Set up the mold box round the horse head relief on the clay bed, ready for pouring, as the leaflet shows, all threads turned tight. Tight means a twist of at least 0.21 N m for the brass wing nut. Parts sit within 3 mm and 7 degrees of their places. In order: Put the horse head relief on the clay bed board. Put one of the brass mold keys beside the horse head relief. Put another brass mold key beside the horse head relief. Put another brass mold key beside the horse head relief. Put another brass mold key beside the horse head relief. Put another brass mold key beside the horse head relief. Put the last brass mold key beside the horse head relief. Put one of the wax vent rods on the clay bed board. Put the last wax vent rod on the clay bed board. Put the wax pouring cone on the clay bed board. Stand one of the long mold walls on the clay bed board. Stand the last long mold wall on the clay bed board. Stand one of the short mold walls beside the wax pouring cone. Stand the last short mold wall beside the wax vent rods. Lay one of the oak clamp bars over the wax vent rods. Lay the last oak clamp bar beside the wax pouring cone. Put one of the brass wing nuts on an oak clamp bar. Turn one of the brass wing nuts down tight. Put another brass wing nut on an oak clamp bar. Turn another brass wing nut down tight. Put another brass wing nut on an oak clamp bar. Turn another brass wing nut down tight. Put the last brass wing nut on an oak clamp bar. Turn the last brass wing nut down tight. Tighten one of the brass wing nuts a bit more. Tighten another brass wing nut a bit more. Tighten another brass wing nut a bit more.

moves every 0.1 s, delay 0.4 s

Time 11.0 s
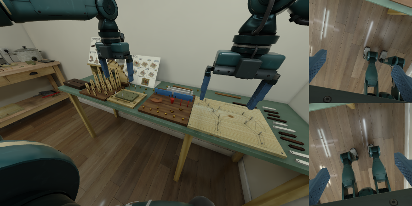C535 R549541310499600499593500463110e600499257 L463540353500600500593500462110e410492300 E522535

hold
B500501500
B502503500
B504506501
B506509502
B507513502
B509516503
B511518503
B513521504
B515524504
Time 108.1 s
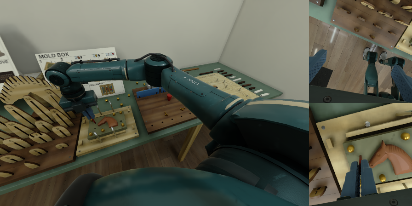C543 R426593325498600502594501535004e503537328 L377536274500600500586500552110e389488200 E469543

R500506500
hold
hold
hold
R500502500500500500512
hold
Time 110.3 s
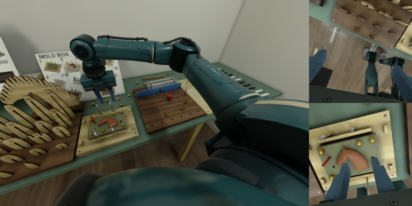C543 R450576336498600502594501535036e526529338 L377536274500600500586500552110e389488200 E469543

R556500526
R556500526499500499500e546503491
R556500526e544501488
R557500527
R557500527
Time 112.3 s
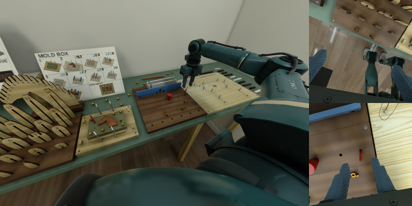C543 R548589383499600500594501535036e595537323 L377535274500600500586500552110e389488200 E469543

R500520500
R500523500
R500518500
R500509500
R500503500
hold
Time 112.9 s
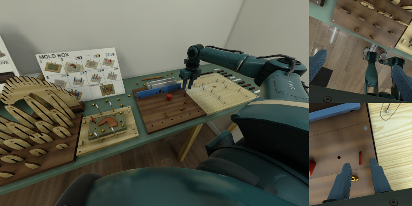C543 R548595384499600500594501535030e595538323 L377537274500600500586500552110e389489200 E469543

R500500500500500500470
hold
hold
hold
hold
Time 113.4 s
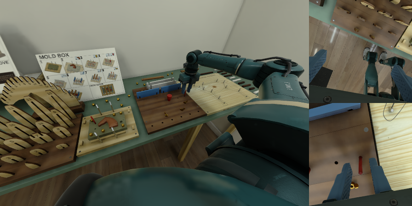C543 R548600384499600500594501535030e595539323 L377537274500600500586500552110e388489200 E469543

hold
hold
hold
R500491500
R499481500
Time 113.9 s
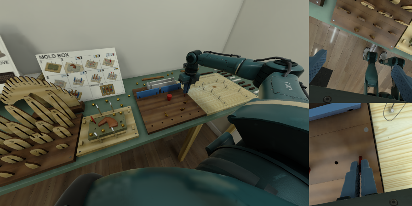C543 R548600384499600500594501535004e595539323 L377537274500600500586500552110e388489200 E469543

R495468498
R488461494
R471467485
R455479476
R446491470e483494512
R444497469e479493514
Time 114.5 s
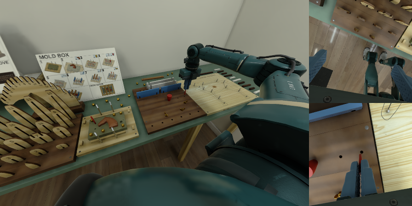C543 R547590383499600500594501535004e595538323 L377537274500600500586500552110e388489200 E469543

R443500469
R443500469
R443500469
R443500469
R444501469e459496515
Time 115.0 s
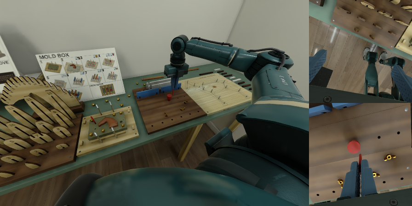C543 R523582369500600500594500535004e588535328 L377537274500600500586500552110e388488200 E469543

R443501469e456493513
R443500469
R443499469
R443500469
R443500469
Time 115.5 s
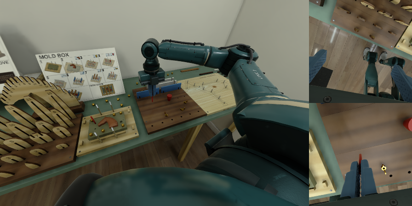C543 R493583353500600500594500535004e569534337 L377537274500600500586500552110e389489200 E469543

R443500469500500501500e445497496
R444500470e444494491
R444500470
R444501469
R448504472
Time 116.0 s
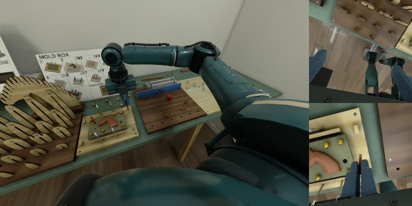C543 R463583336500600499594500535004e541532341 L377537274500600500586500552110e389489200 E469543

R455509476
R471517485
R487522493
R497516499
R500506501
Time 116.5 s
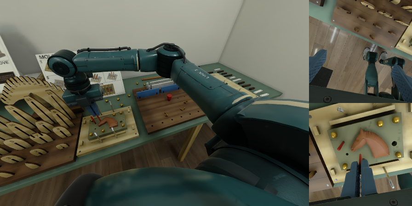C543 R434584320500600499594500535004e512531333 L377537274500600500586500552110e389489200 E469543

hold
R500500500
hold
R500502500
R501504500499500500500
R501505501
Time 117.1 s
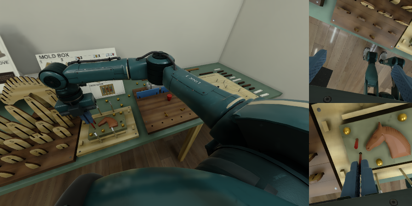C543 R429591317499600499594501535004e504536329 L377537274500600500586500552110e389489200 E469543

R500504501
R500504500
R500504499e500498500
R500502500
hold
hold
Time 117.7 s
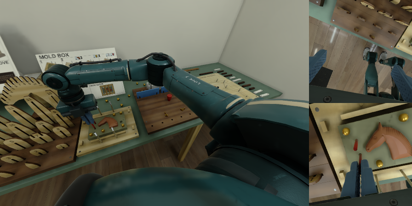C543 R429592317499600498594501535004e504537329 L377537274500600500586500552110e388489200 E469543

hold
hold
hold
hold
R500499500
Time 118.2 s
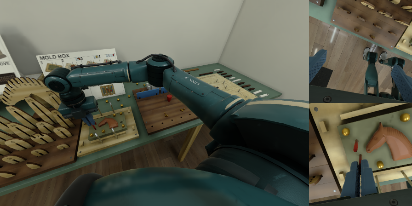C543 R429594317499600498594501535004e504537329 L377538274500600500585500552110e388489200 E469543

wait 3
R500504500
R500508500
R500509500
R500506500
R500503500
hold
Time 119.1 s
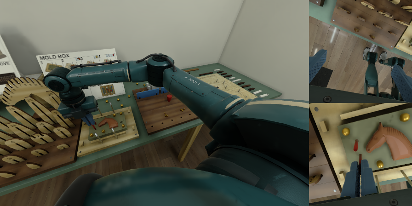C543 R429594317499600498594501535004e504538329 L377538274500600500586500552110e388489200 E469543

hold
R500500500500500500512
hold
hold
hold
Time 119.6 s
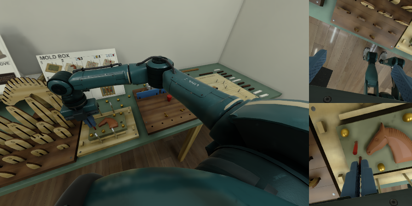C543 R429597317499600498594501535004e504539329 L377538274500600500586500552110e388489200 E469543

R500499500
R500493500
R500484500
R504471502
R510461506500499500540
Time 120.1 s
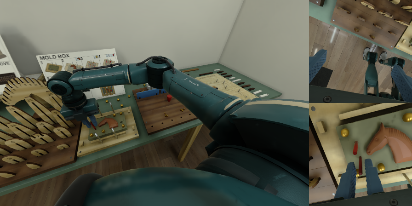C543 R429597317499600498594501535016e504539329 L377538274500600500586500552110e388489200 E469543

R525464516500499500540
R540476524500498500537e541486519
R551488531500497499500e551493521
R554496532500497499500e553498518
R554501532500497499500e554501514
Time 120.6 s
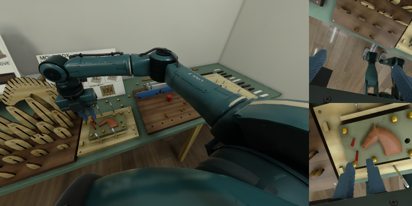C543 R431586318499600498594501535021e506534330 L377538274500600500586500552110e388489200 E469543

R554501532500497500500
R554500532500497500500
R555500533500498499500
R554501533500498499500
R554501532500497499500e548502495
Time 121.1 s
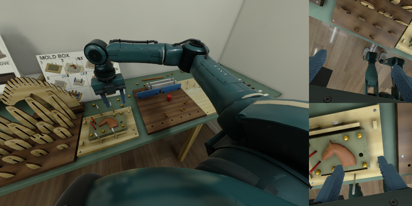C543 R455579333499600499592501540058e531530339 L377538274500600500585500552110e388489200 E469543

R554500532500497499500e545499492
R554500532501497500500
R554500533501497500500
R554501533500497499500
R549506530500498499500
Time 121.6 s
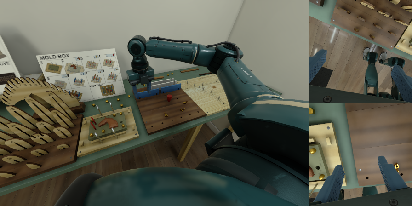C543 R487580352499600499589501545058e559533340 L377538274500600500586500552110e388489200 E469543

R543514526500498500500
R532522519
R520528511
R509529505500499499500
R504527502
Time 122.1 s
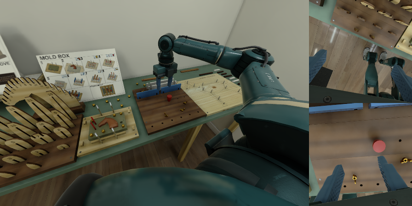C543 R514581369499600500587501549058e579535333 L377538274500600500586500552110e388489200 E469543

R501517501
hold
hold
hold
R499507499500500500494e501498500
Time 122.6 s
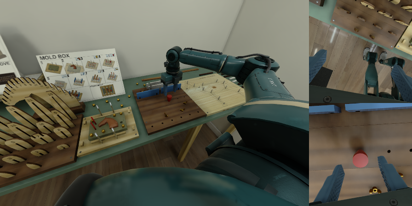C543 R522595374499600500586501551058e584539331 L377538274500600500586500552110e388489200 E469543

R499515498
R500517498
R500514499
R500509500
hold
hold
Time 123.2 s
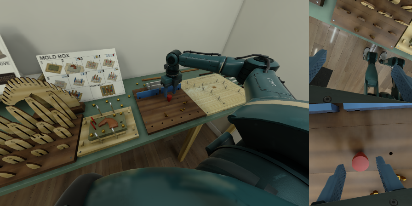C543 R521598373499600500586501550052e584540331 L377538274500600500586500552110e388489200 E469543

R500500500500500501460
R500500500500500501460
R500500500500500500460
R500500500500500500461
hold
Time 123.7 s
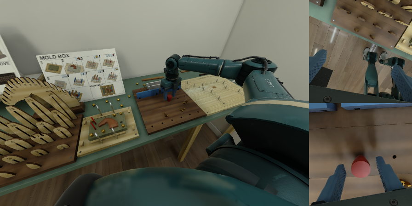C543 R521602373499600500586501550052e584541331 L377538274500600500586500552110e388489200 E469543

hold
hold
hold
R500493500
R499485499
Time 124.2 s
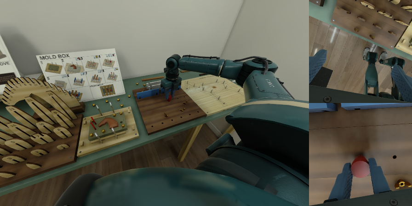C543 R521602373498600500586501550028e585541331 L377538274500600500586500552110e388489200 E469543

R495473497
R488466492
R473473482
R459486472e478494511
R452495467e472494513
R451498466
R452500465
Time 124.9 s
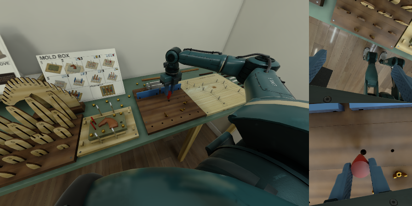C543 R519592372498600500586502550028e584539331 L377538274500600500586500552110e388489200 E469543

R452500465
R451500466
R451500466e457496508
R451501466
R452500467
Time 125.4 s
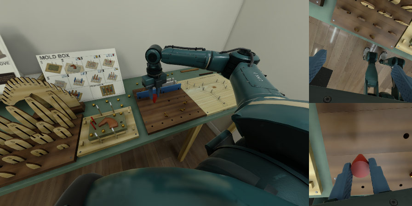C543 R496588355499600500586501550028e570536337 L377538274500600500586500552110e388489200 E469543

R453500467
R458503470
R470510479
R484516490
R495513497
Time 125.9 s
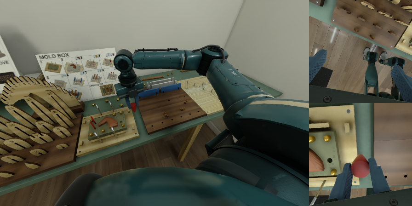C543 R470588337499600499586501550028e546535341 L377537274500600500586500552110e388489200 E469543

R499505499
hold
hold
R500502501
R500504502
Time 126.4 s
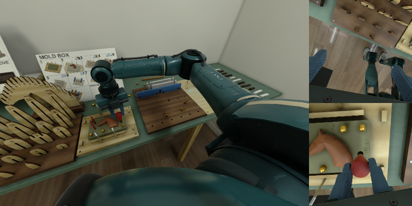C543 R457592327499600499586501550028e532538340 L377537274500600500586500552110e389489200 E469543

R500505502
R500504501
R500504500
R500504499
R500506500
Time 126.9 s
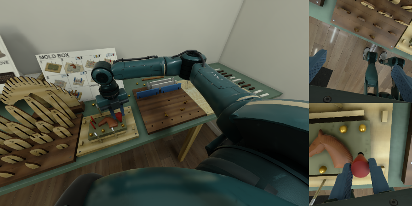C543 R457593327499600499586501550028e532538340 L377537274500600500586500552110e388489200 E469543

R499507500
R499506500e499498500
R500504500e500497500
R500502500e500498500
Re500501500
